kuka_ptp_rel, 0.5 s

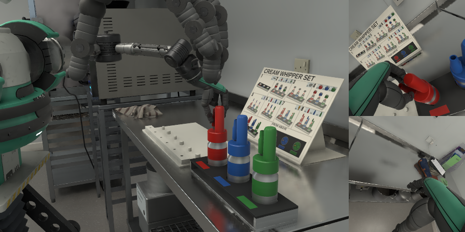R joints 122 96 -74 121 -91 101 -146, 339 -404 398, -1 0 -100, 98 -19 -1, 96, tips 15 -12 123, 21 106 124, 4 106 125, -13 107 122, -28 104 102. L joints 97 61 -95 113 54 -80 79, 516 247 175, 1 2 -100, -92 -38 -2, 10, tips 15 -33 124, 24 -58 125, 6 -59 126, -10 -42 56, -22 -42 51. Torso joints 346. Base. Camera 351 -692 426, 5 97 -25, 100 -6 -3

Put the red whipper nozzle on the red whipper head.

R: PTP_REL {A1 -0.06, A2 -0.23, A3 -0.05, A4 -0.12, A5 -0.08, A6 -0.02, A7 0.08}
L: PTP_REL {A1 -1.06, A2 -0.16, A3 -0.45, A4 -0.19, A5 -1.31, A6 0.93, A7 0.72}
L: GRIP(0.0)
L: SET_thumb({thumb_x -1.7, thumb_y 0.4, thumb_z 0.7})
L: SET_index({index_x -0.6, index_y 1.0, index_z -0.2})
